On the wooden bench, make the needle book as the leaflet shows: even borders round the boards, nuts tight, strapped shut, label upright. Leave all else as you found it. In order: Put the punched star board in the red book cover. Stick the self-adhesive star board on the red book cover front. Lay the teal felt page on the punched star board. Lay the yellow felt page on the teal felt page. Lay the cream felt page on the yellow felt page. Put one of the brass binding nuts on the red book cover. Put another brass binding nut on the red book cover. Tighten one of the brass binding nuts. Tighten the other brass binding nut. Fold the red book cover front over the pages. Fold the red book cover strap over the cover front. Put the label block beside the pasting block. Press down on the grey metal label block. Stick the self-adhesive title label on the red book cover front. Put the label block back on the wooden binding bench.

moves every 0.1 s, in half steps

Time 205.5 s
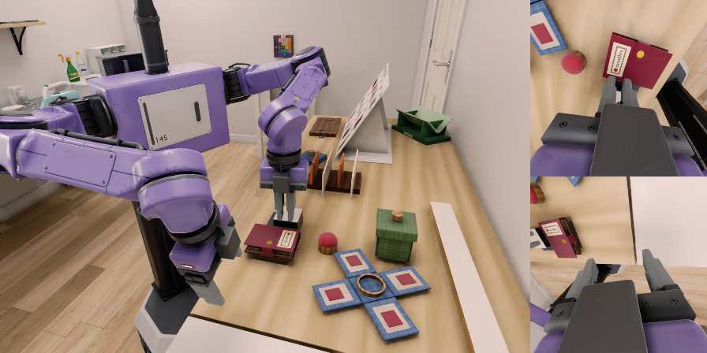C529 R480596351514595527471531409076e397541373 L507603401500600500402500519013e530537482

R546508603481504485500 L535482615502460501500e551474606
R548508608482504483500 L538482621502458501500
R550508612480502482500e490484501 L539482624502456501500
R549508611480504482500e503486504 L539480624502456501500
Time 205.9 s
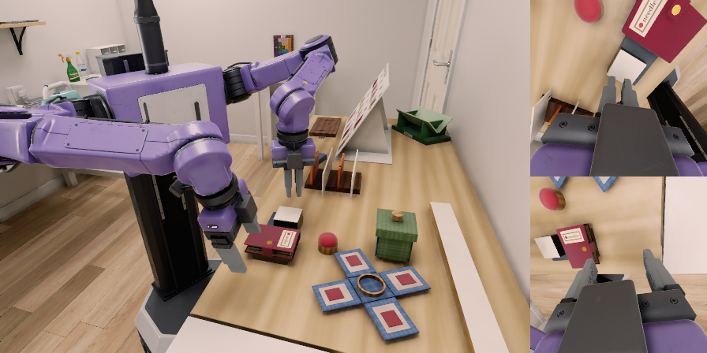C529 R488597369524596516471522407076e392538373 L513600421500600499400500495013e539532501

R550508612480504482500 L536480625502456501500
R549508609480504482500 L538480626502456501500
R549508609482502483500 L538482626502456501500e507506632
R550506609482502483500 L539482624502456501500e500518632
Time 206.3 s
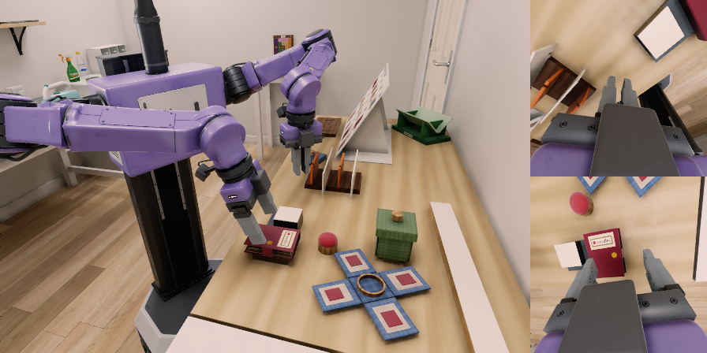C529 R495598385532595505471514405076e396534375 L519597440500600499404500472013e542531524

R549508611481504485500e557468529 L537482623503456499500e495534634
R550508612479504484500e567466537 L537480623503456499500
R548510608479504484500e573466545 L539480624503456499500
R544512595484502484500e569470545 L539482624502456501500
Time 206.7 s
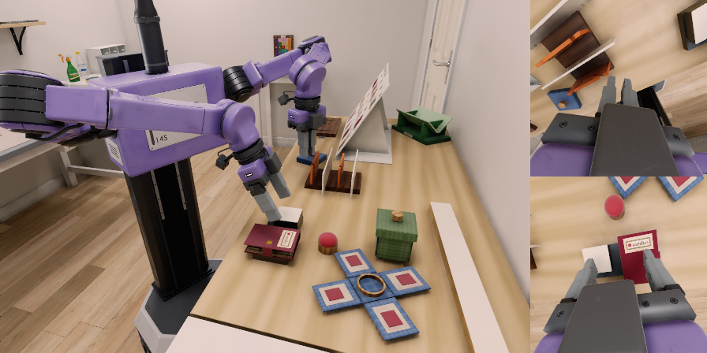C529 R505600406542590491470505405076e407528381 L526593464500600499416500446013e540538547

R535516578486502488500e561478543 L538482621502456501500
R522520551491502491500e544492529 L533484607502460501500
R511524529 L529486589503466499500
R504518509 L521490566503476499500
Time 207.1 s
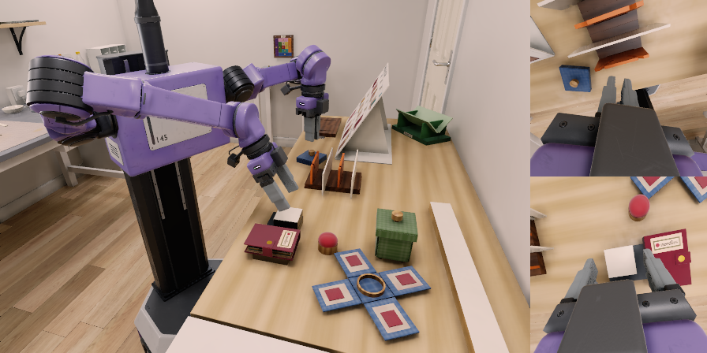C529 R510603417547587485469500405076e415526387 L532591483500600499431499428013e533555565

L516494545503484499500
L509496525
hold
hold
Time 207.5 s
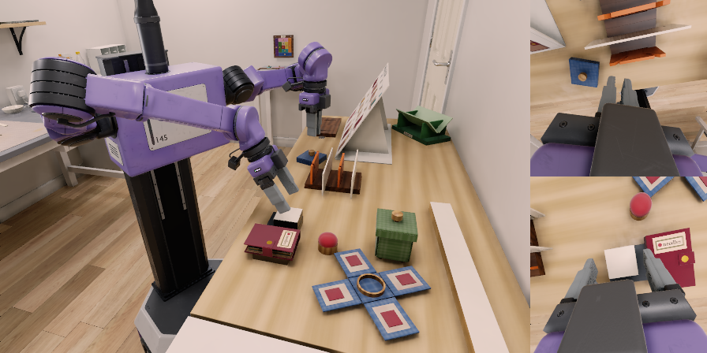C529 R510605417547587485469500405076e416526387 L534590488500600499436499423013e530561569

hold
hold
R503516499
R504532497498498499500
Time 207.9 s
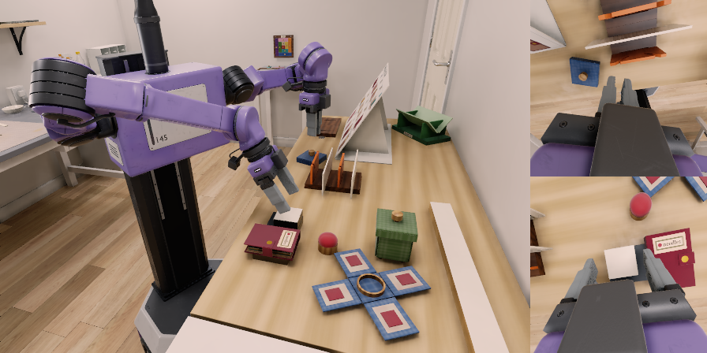C529 R510605417547587485469500405076e416526387 L534590489500600500436500423013e530560569

R505548498
R505552496
R504546497e515528497
R500538500
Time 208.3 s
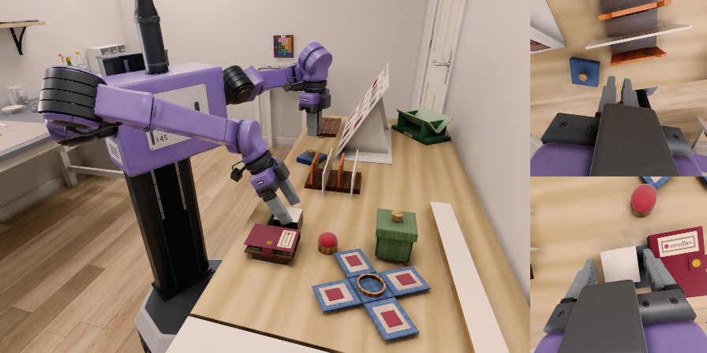C529 R511613417548587485469500405076e419530387 L534590489500600500436500423013e530560569

R500526500
R500516500 L500500500500498500500
hold
R500502500
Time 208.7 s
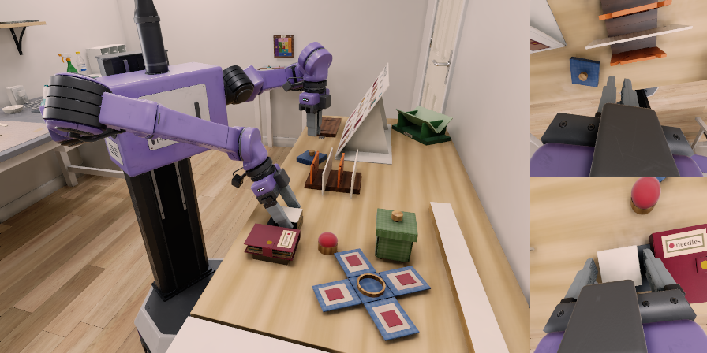C529 R511617417548587485469500405076e420532387 L534590489500600500437500422013e530560569

hold
hold
R498500499500500500460
R500500500500500500460
R500500500500500500460
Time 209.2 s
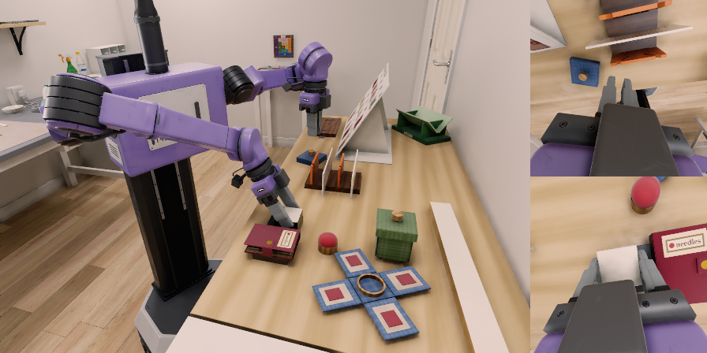C529 R511617417548586485469500405060e420532387 L534590489500600500437500422013e530560569

R500500500500500500490
R500500500500500500490
R500500500500500500490
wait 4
R500488500
R500474500
R500448500
R500424500e480466503
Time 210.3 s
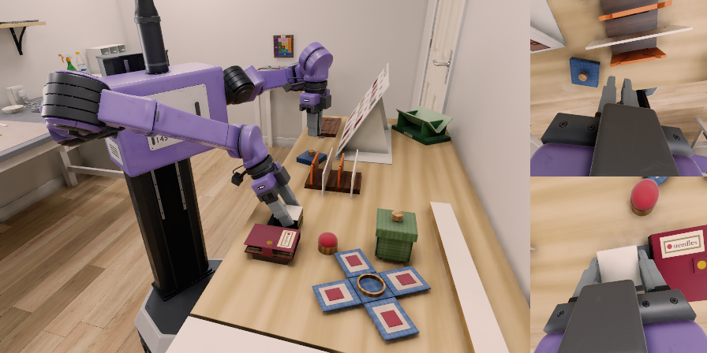C529 R511614417547587485469500405060e419530387 L534590488500600500437500422013e530560569

R497398501e473458503
R497382501e469454506
R497372501e468452508
R499374502e471454511
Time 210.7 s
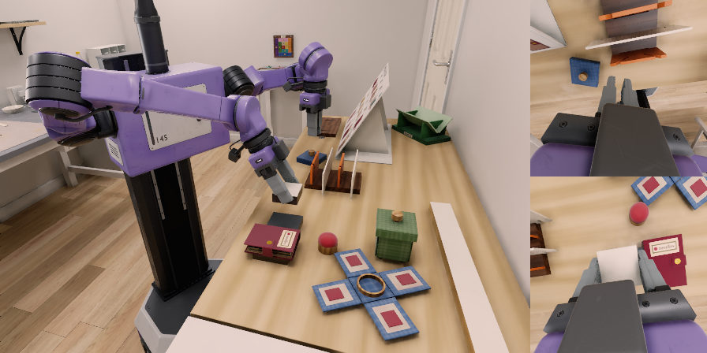C529 R511596417547587485469500405060e414523388 L534590488500600500437500422013e530560569

R499386502e475460512
R500402500e482468513
R500426500
R500448500
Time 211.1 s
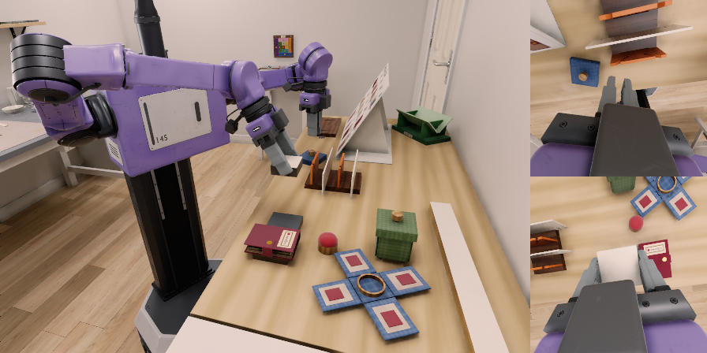C529 R511579417547587485469500405060e410517389 L534590488500600500437500422013e530560569

R499470502
hold
hold
hold
hold
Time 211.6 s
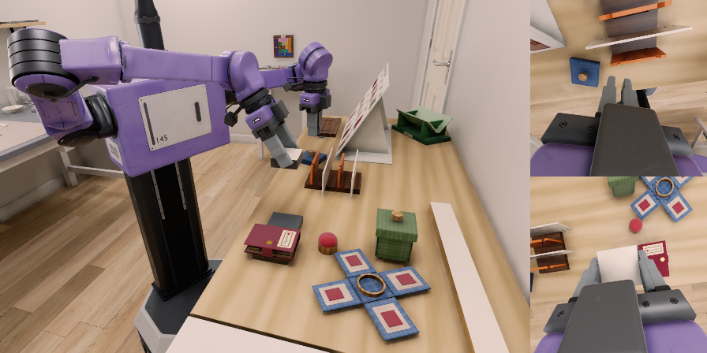C529 R511576417548587485469500405060e410516390 L534590488500600500437500422013e530560569

B501500505
B503500513
B506500523
L501500503 B509500532
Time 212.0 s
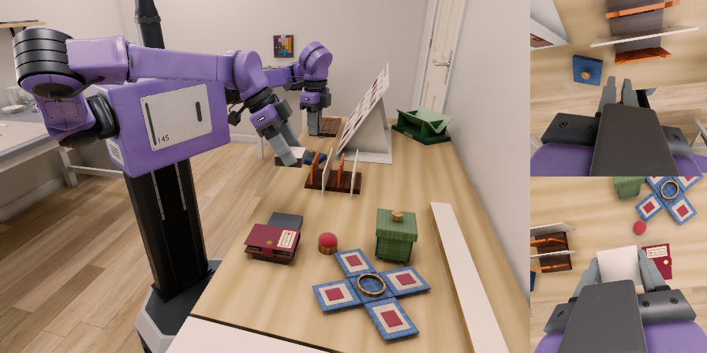C529 R513576419548587486472500404060e414516389 L535590491500600500439500421013e528560572

R502496501 B511500540
L501500503 B513501548
B515501556
R499496504 B516501562
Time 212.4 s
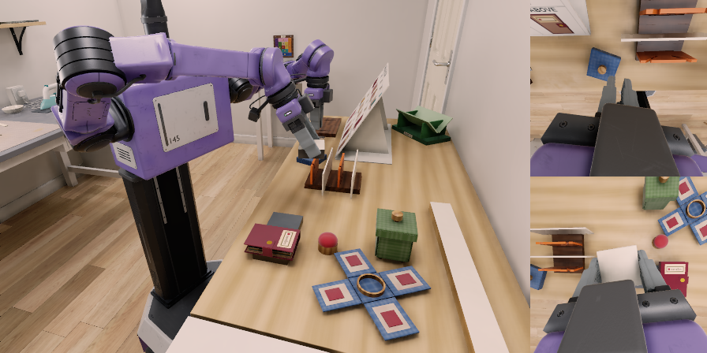C529 R529576430550587493487500401060e434516386 L538590505500600500452500412013e520561583

L499500502 B517501567
B519501572
B520501577
L499500501 B521502580
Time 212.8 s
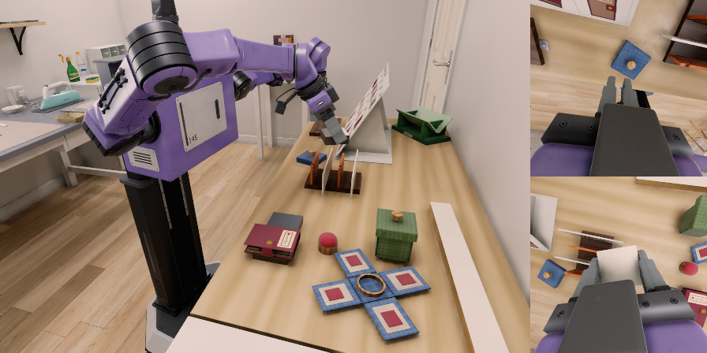C529 R544576448550587503505500400060e463516387 L539590523500600500469500405013e505561598

B521502582
B522502581
B521502580
L498498501 B521502579
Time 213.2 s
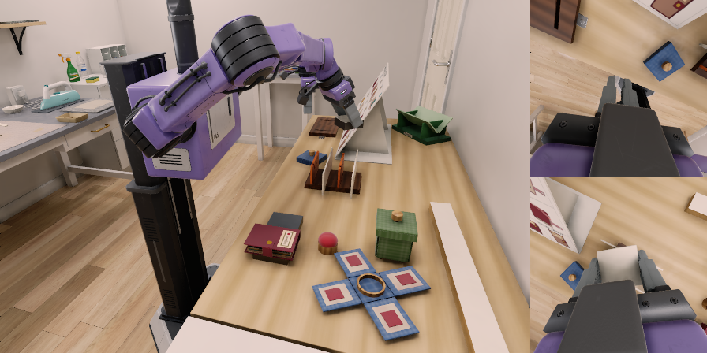C529 R560576478547587516532500405060e495516396 L535590549500600500496500400013e484561611

B520502576
B519502573
B518501568
B517501562
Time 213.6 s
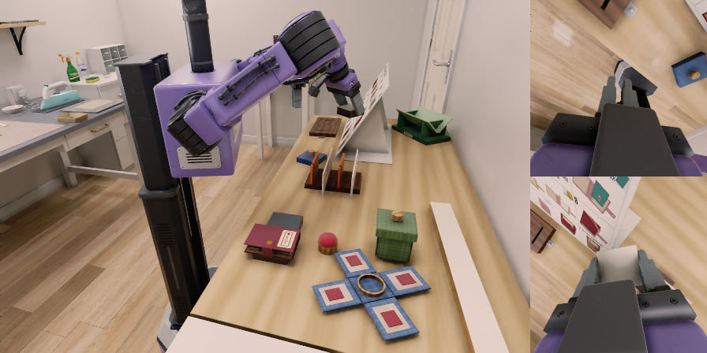C529 R567576505543587526553500415060e521516410 L527590569500600500518500402013e463561617

L500498498 B515501556
B512501550
B510501542
R498494496 B508501534
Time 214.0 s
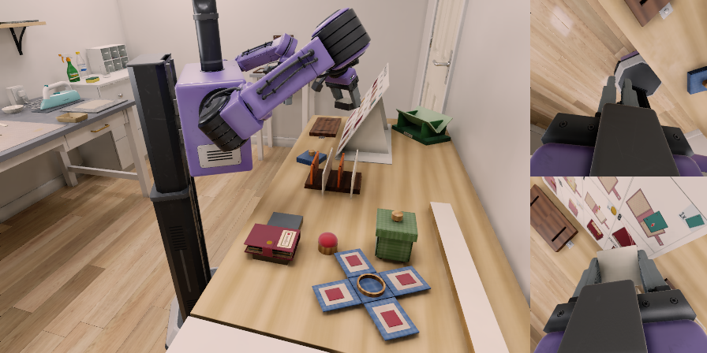C529 R568576523538587532565500424060e537516423 L519590580500600500533500406013e449561619

B506501524
L500500496 B504501515
L502500496
hold
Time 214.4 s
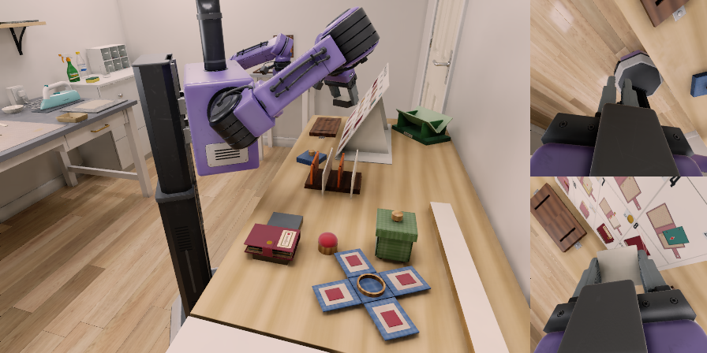C529 R568576529536587534568500427060e542516427 L516590584500600500537500407013e444561619

hold
hold
R498496498
hold
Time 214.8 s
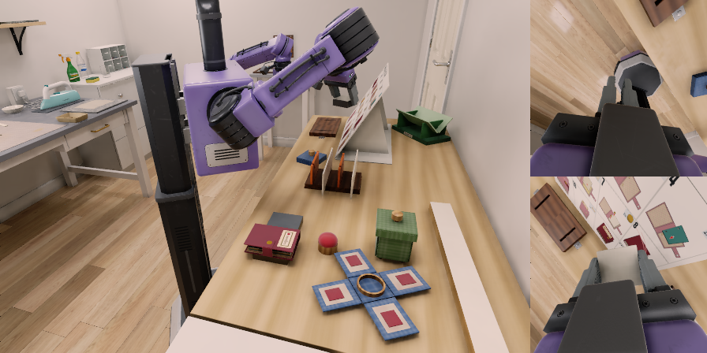C529 R568576529537587534568500427060e542516427 L516590584500600500537500407013e444560619

hold
R498496496 B500500500
R498498486500504500500
R500502470500508500500
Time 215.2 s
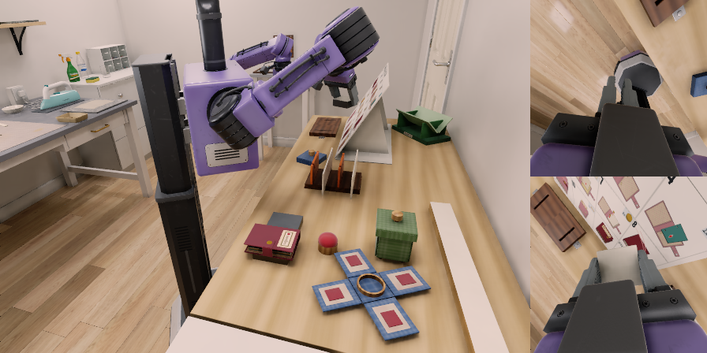C529 R568577528537587534568500426060e542516427 L516590584500600500537500407013e444561619

R500506448500514500500
R502510426500518500500e490490446
R502514400500524500500e484490428
R504518380500530500500e478492414
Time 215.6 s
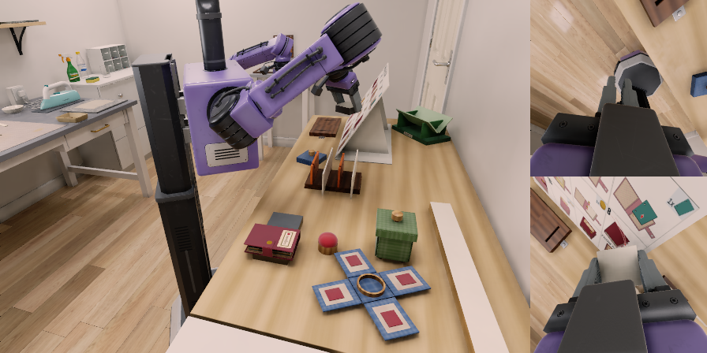C529 R568579515540587530559500419060e540514418 L516590584500600500537500407013e444560619

R504520370500534500500e472494406
R501522366500534500500e468500406
R501524364500536500500e464504406
R505524366500536500500e462512408
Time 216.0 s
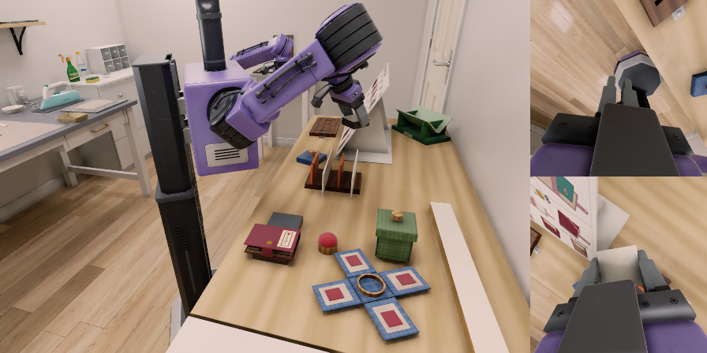C529 R569583495545586522544500410060e535514402 L516590584500600500537500407013e444561619

R521526370498538500500e466518418
R542528380498540500500e474524432
R574528402498542500500
R598528428500542500500
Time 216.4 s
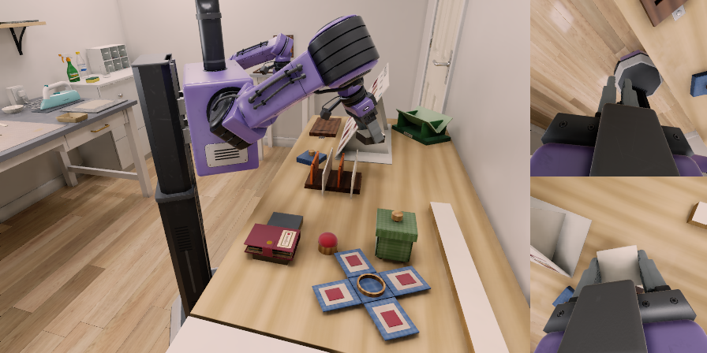C529 R577589473549587510519500402060e530517389 L516590583500600500537500407013e444561619

R616526452500540500500
R624524470500538500500e536514540
R628522480498536498500e544518552
R630522484498536498500
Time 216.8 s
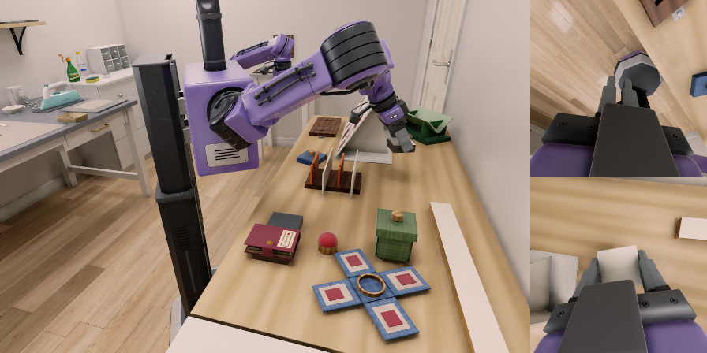C529 R599594467549587498496500400060e536520395 L516590584500600500537500407013e444561619

R628522484500534498500
R626526484500536498500
R614540486500536498500e546538572
R596556488500536498500e544546572
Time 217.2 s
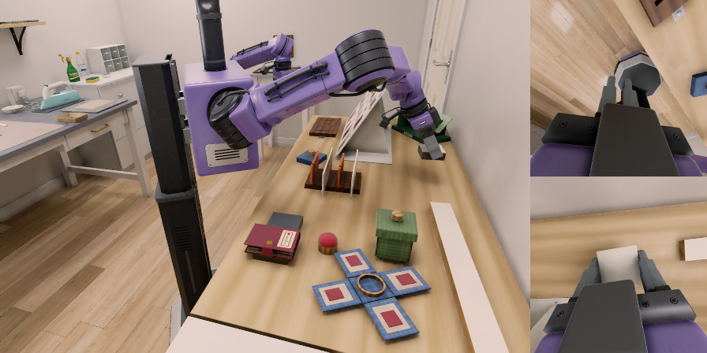C529 R620600464548587487475500403060e544524407 L516590584500600500537500407013e444560619

R562570492500528498500e536548556
R530572496500518498500e526540540
R506560500500510498500
R498542500
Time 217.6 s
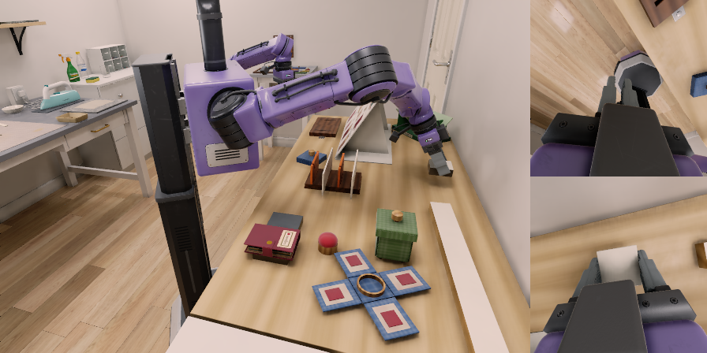C529 R626613463547587482464500407060e549532414 L516590584500600500537500407013e444561619

R496522502
hold
hold
hold
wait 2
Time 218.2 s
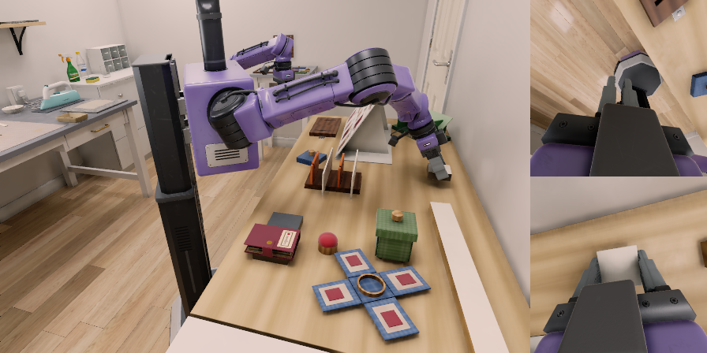C529 R625615463547587482464500407060e549533415 L516590584500600500537500407013e444561619

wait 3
R498502500
R498512500
R498522500
R498524502
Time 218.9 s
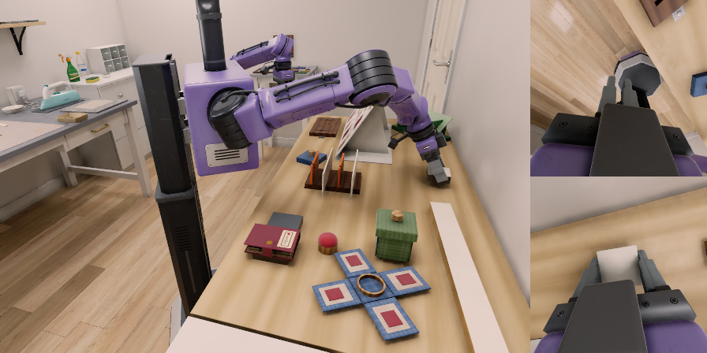C529 R625618463547587482464500407060e550534416 L516590584500600500537500407013e444561619

R498520502
R498514502500498498500
R498508500
R496506500
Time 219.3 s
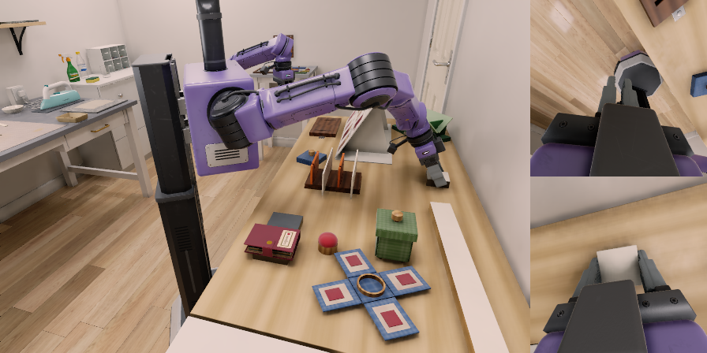C529 R625621463547586482465500406060e550535417 L516590584500600500537500407013e444561619

hold
hold
hold
R500498500500500500510
R500498500500500500507
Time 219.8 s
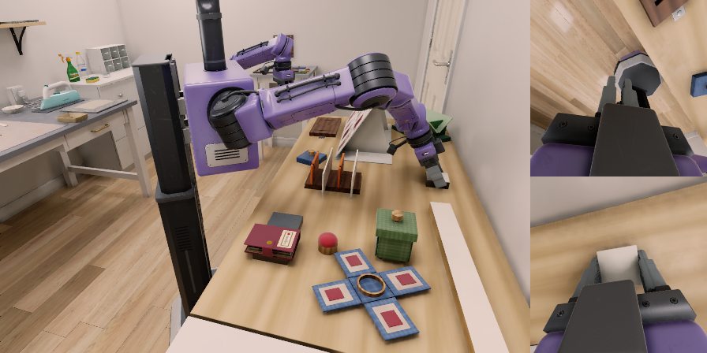C529 R625622463547586482465500406068e550536417 L516590584500600500537500407013e444561619

hold
hold
hold
hold
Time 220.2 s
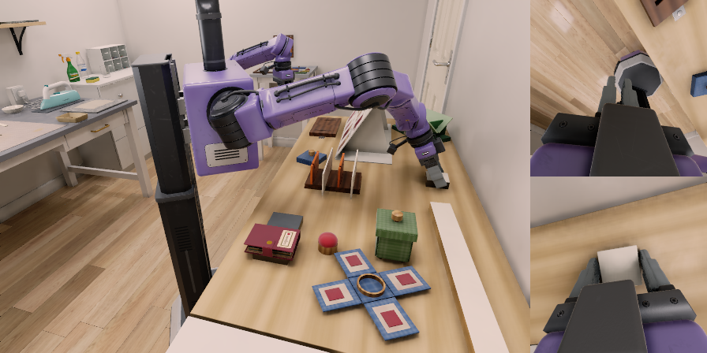C529 R625622463547586482465500406067e550536417 L516590584500600500537500407013e444561619

hold
hold
hold
R500502500
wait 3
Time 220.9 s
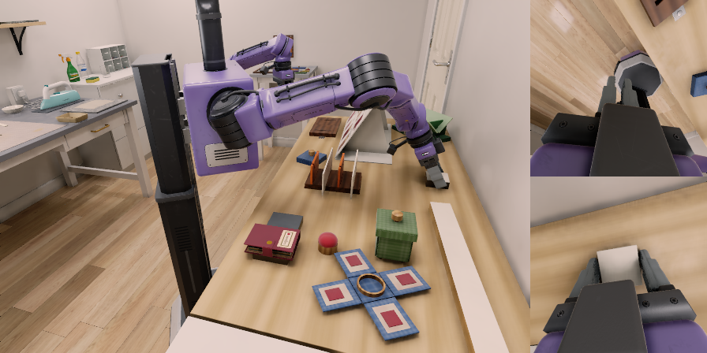C529 R625622463547586482465500406067e550536417 L516590584500600500537500407013e444561619

R500484500 L496484492500500500540
R498468498e494488488 L492470484500500500540
R486446492e488474476 L490464480500500500533
R472434486e480462464 L490468482
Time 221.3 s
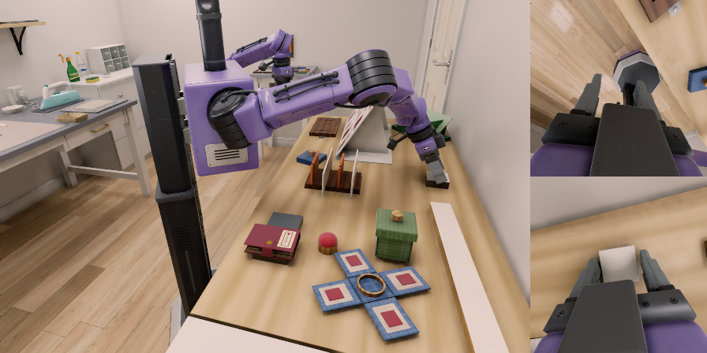C529 R624616463547586482465500406067e550534415 L515585581500600500537500407060e445559619

R452428476e470450450 L494480488
R434430468e462446440 L496490494
R420436460e454448432
R416442458e450454430
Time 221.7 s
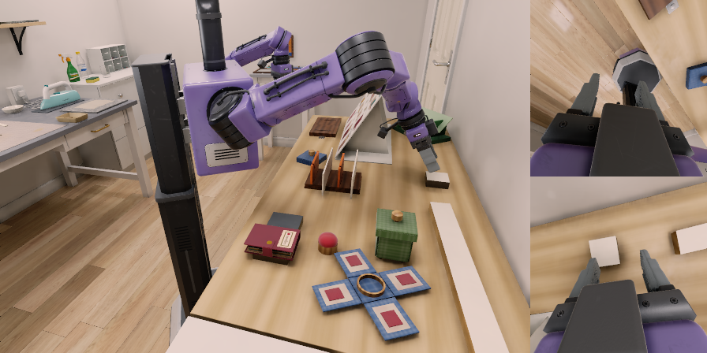C529 R615606458548586483465500406067e544525405 L514584580500600500537500407060e446558619

R422452460e452464438
R434462466e458472448
R450472476e470482464
R466480484
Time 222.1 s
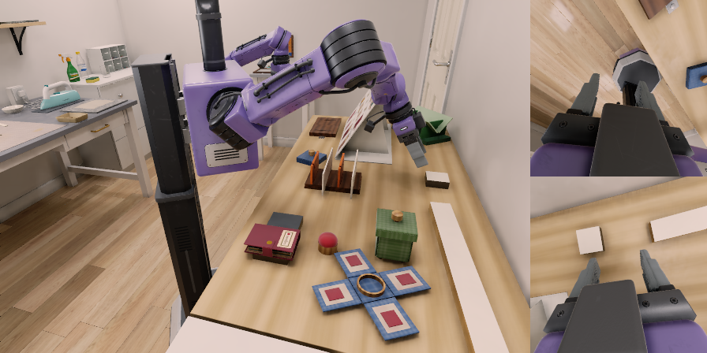C529 R602598452548586483465501406067e536520396 L514583580500600500537500407060e446558619

R480490490
hold
hold
hold
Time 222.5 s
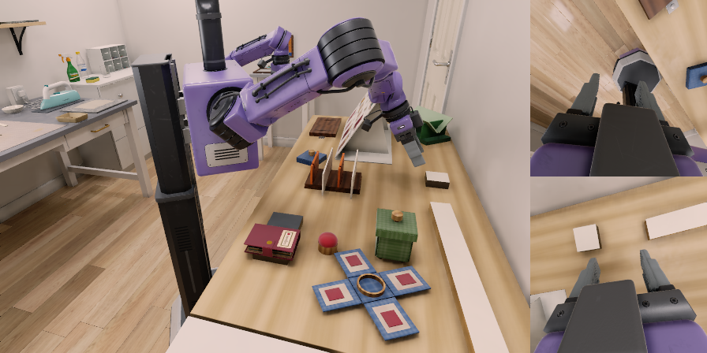C529 R601597451547586482465500406067e534519394 L514584580500600500537500407060e446558619

hold
hold
hold
hold
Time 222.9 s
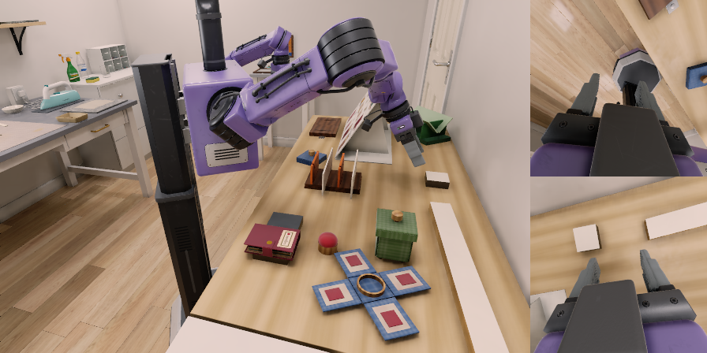C529 R601597451547586482465500406067e535519394 L514584580500600500537500407060e446558619

hold
hold
hold
hold
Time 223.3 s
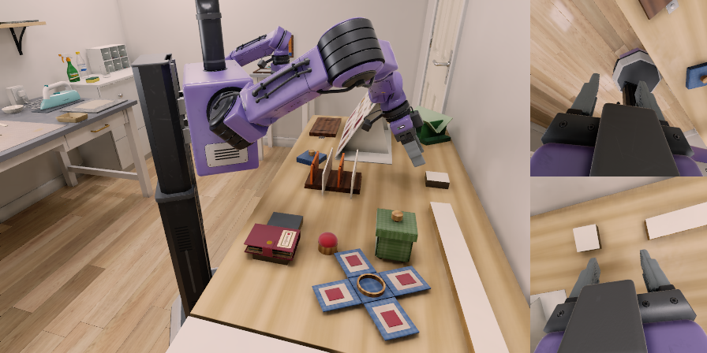C529 R601597451547586482465500406067e535519394 L514584580500600500537500407060e446558619

done
